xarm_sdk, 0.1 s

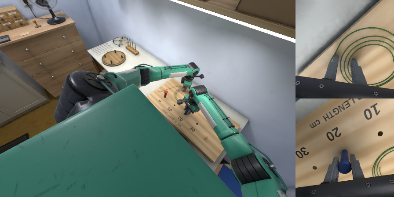R 537 200 82, 0 0 -100, 25 97 0, 25. L 688 360 48, -1 1 -100, -73 -68 0, 27. Base. Camera 97 59 779, 34 45 -82, 80 -60 0
right.set_servo_cartesian([537.3, 199.8, 82.2, 179.9, 0.2, 165.7])
right.set_gripper_position(189)
left.set_servo_cartesian([688.4, 360.3, 48.1, 180.0, 0.5, -46.9])
left.set_gripper_position(211)
base.move(0.0, 0.0, 0.0)

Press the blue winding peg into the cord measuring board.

right.set_servo_cartesian([537.3, 199.0, 76.2, 180.0, 0.1, 165.6])
right.set_gripper_position(1)
left.set_servo_cartesian([688.8, 360.7, 47.3, 179.9, 0.5, -46.8])
left.set_gripper_position(212)
base.move(0.0, 0.1, 0.0)
